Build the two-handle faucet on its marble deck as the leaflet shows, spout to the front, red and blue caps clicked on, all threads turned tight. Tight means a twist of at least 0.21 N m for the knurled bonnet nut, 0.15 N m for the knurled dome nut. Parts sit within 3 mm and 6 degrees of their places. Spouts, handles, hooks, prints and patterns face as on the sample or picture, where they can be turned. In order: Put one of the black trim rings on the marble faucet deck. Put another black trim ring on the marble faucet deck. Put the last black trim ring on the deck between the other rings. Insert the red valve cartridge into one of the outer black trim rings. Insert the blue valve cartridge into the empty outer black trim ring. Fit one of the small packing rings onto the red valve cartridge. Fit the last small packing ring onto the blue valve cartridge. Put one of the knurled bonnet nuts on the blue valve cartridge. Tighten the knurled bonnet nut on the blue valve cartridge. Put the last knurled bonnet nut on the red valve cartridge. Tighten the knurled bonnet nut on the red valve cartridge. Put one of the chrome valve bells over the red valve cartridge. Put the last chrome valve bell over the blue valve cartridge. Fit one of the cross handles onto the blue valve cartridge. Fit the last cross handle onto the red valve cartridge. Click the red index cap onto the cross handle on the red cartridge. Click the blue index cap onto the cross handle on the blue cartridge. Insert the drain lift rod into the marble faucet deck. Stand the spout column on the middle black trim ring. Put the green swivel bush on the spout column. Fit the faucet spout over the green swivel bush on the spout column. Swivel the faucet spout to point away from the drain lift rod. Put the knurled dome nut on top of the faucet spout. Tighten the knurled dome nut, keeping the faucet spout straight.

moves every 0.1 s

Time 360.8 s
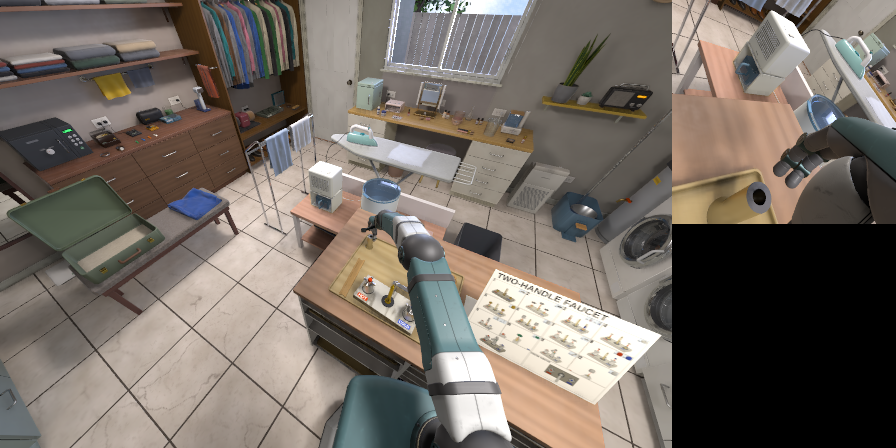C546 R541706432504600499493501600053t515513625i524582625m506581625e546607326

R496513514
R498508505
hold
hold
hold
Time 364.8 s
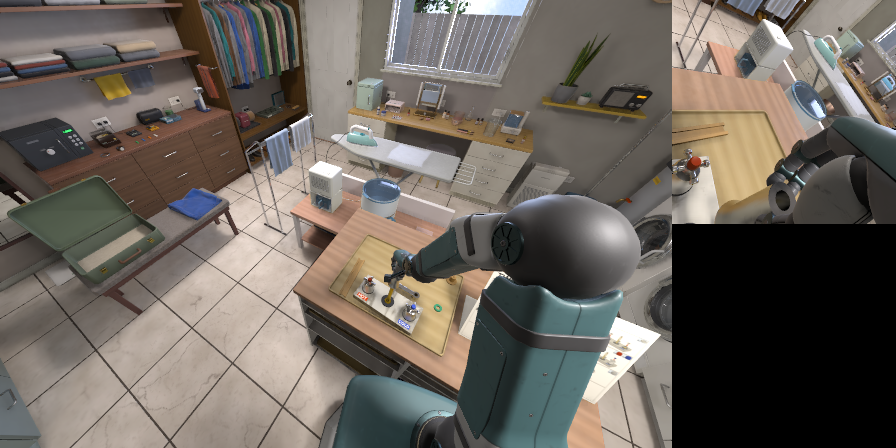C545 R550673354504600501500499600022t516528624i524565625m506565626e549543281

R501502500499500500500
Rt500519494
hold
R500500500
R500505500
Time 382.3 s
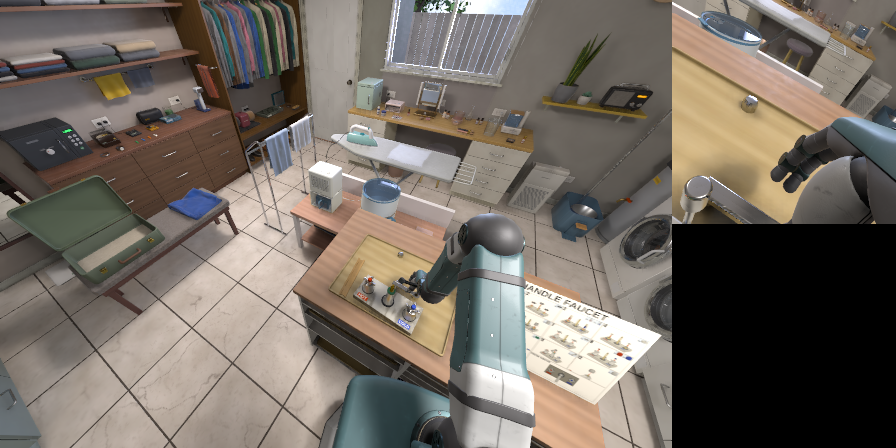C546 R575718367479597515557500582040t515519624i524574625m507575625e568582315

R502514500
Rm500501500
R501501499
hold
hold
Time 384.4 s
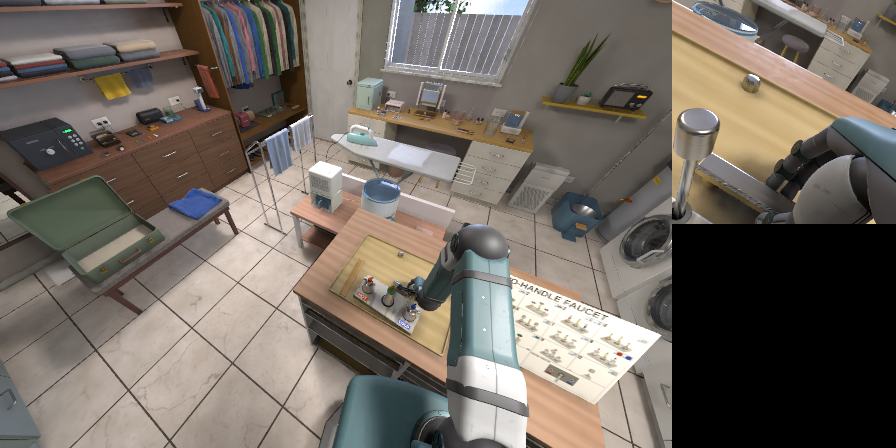C545 R576729367478596517560500580019t515529624i524563625m506564625e570592319

Rt500503499m500499499
Rt501511497i499494498m500495498
Rt502519493i498490497m500491496
Rt502522492i498489496m499490496
Rt502522492i498488496m499489496
hold
R500499500
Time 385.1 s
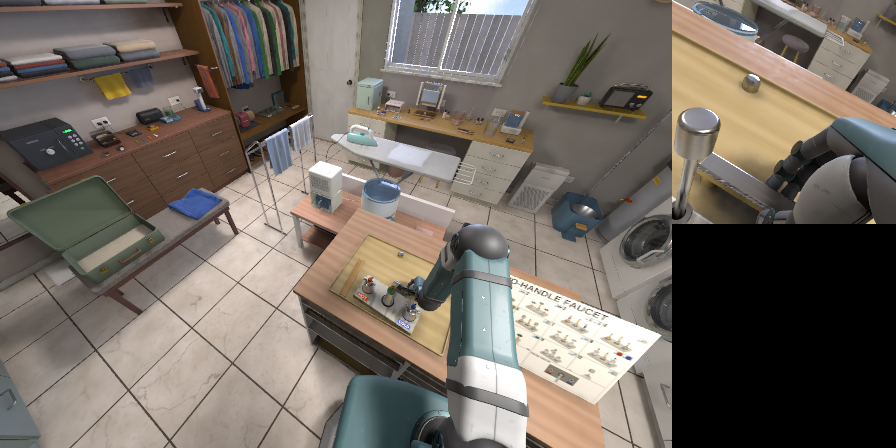C545 R576729367478596517560500580016t515532624i524562625m506562625e570592319

R500493499
R499484499
R498470499
R495459499500499500500
R489451497500498500500
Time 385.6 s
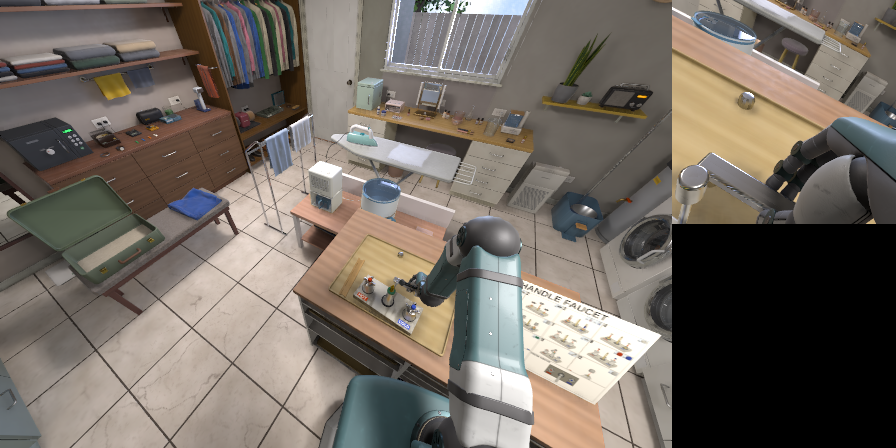C545 R575717367477596517559500581016t515532624i524562625m506562625e568581315

R483449495500497500500
R476451494500495500500
R470455493500494500500
R463461491500492500500
R457467489499491500500
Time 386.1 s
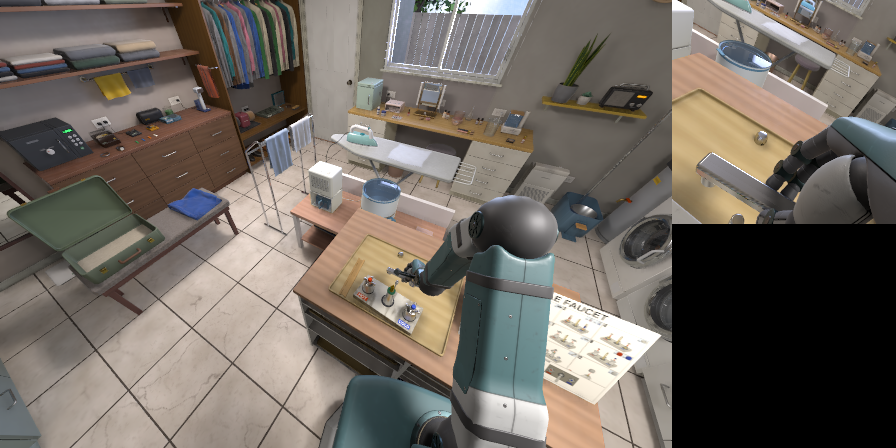C545 R562692363476596515551499586016t515532624i524562625m506562625e558559301

R454475488499490500500
R455483488500490500500
R466495492500492501500
R479505496
R490506499500498501500
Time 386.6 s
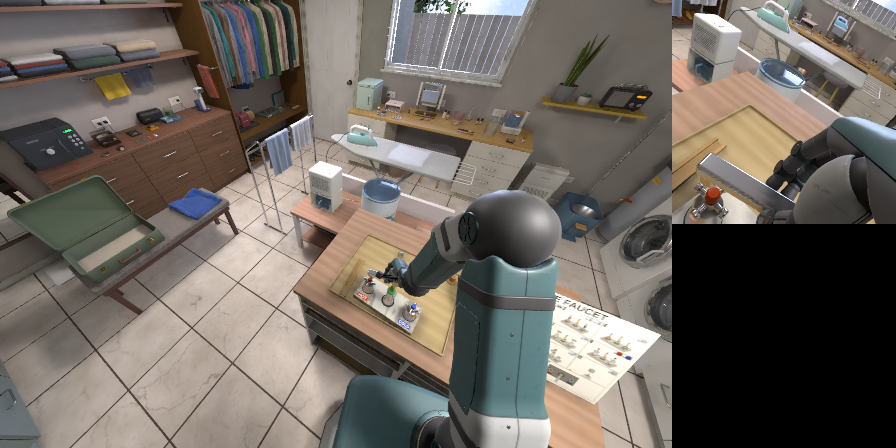C545 R544685358474596511538500593016t515532624i524562625m506562625e549552295

R497502500500499500500
hold
R499499500
R499500500
R499504500
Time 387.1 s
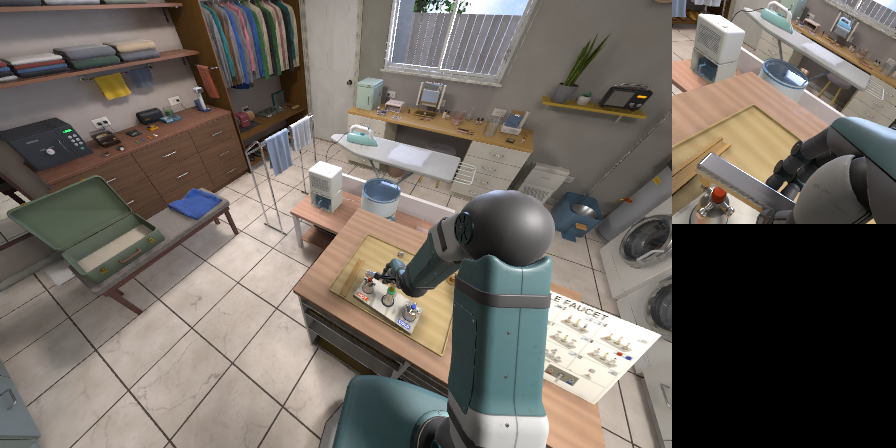C545 R543686358474596510537500593016t515532624i524562625m506562625e548553295

R499509500
R500512500
R500513500
R500511500
R500508500
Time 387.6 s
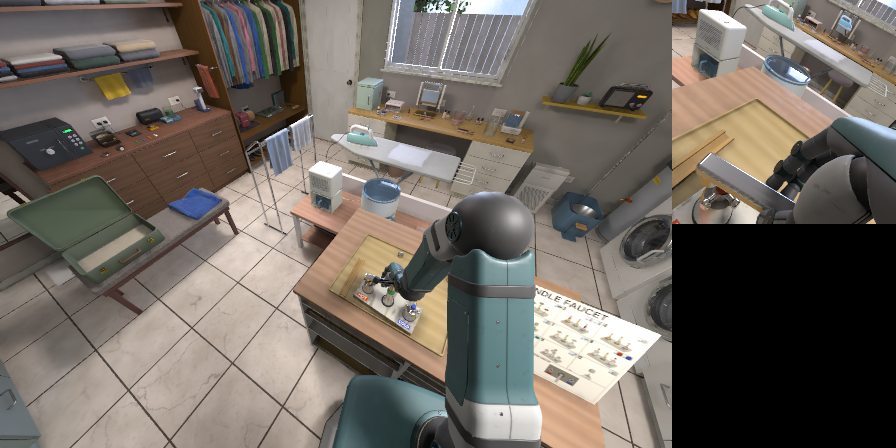C545 R542692358474596510537500593016t515532624i524562625m506562625e548557301

R500504500
hold
hold
R501500500501503502500
R501501501501506504500
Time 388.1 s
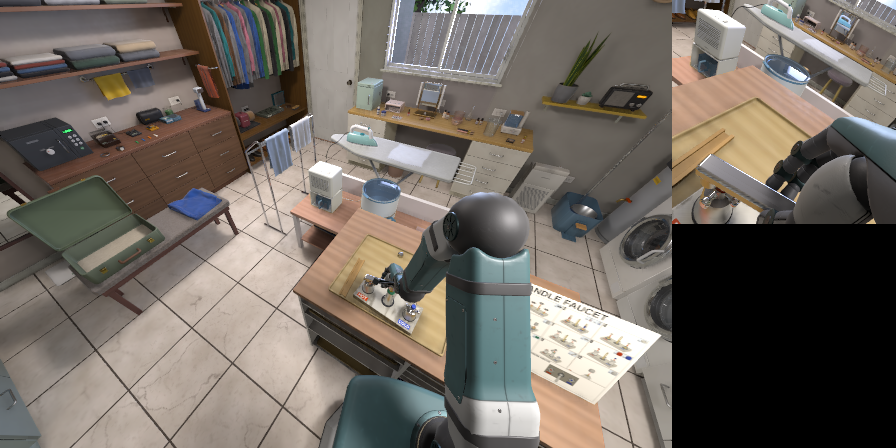C545 R543693358473596511538500592016t515532624i524562625m506562625e549559302

R501505501
R500508500
R499509500
R499509500
R500505500
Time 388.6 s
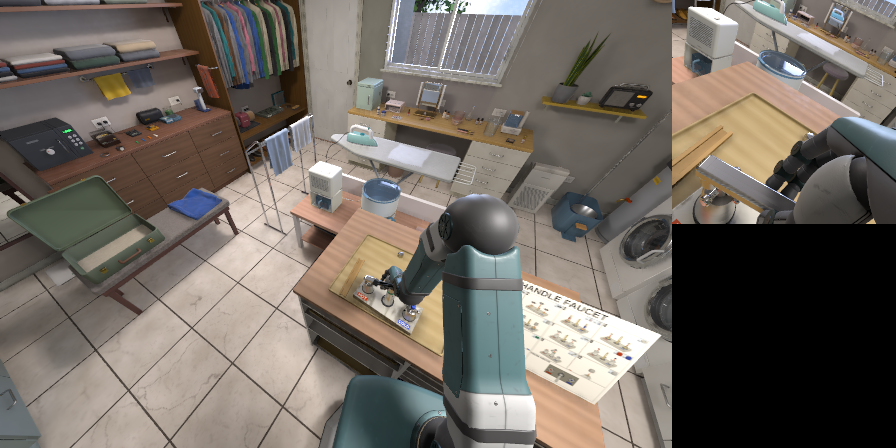C545 R543697358471595512541501591016t515532624i524562625m506562625e549562305

hold
hold
Rt501516495i499492498m500492497
Rt500506499i500497499m500497499
R499499500t500499500i500501500m500501500
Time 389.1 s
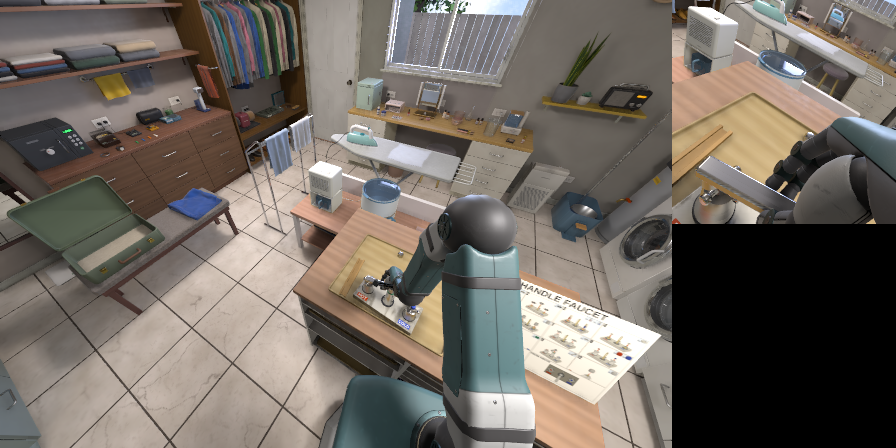C545 R543697358471595513541501591016t515531624i524562625m506562625e549562305

Rt500497500i500503500m500503500
R497500499500498499500t500496500i500505500m500505500
R495500498500495497500t500483500i500517500m500518500
R494500497500492495500t500480500i500520500m500520500
R493500496500491494500t500484500i500515500m500515500
